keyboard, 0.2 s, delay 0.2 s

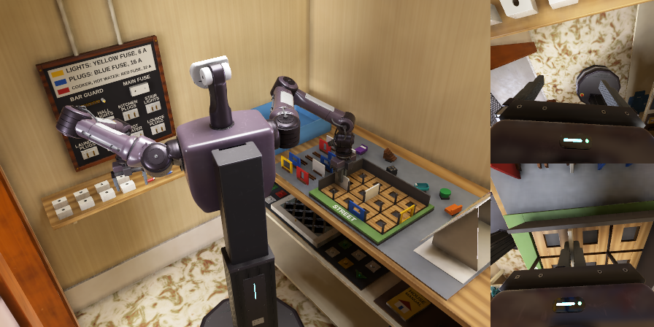R 345 1115 1483, 0 100 0, 84 0 55, 5. L -576 1038 1435, 0 100 0, 95 0 30, 110. Base. Camera 1189, -4 56 83, 100 8 0

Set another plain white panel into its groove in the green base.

R> a2 s1 x5
